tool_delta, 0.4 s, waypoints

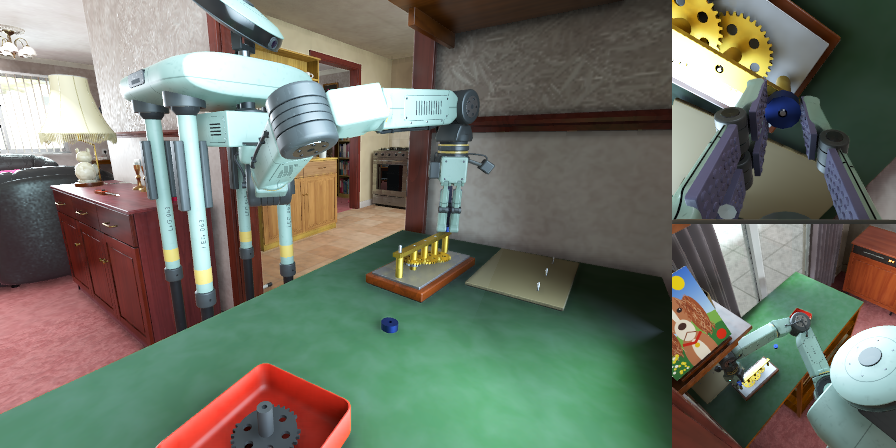R 251 187 722, 0 100 0, 20 0 98, 23. Base. Camera 1083, 0 25 97, 100 1 0

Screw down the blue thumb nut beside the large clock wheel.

R500500500500500606491 B500500500
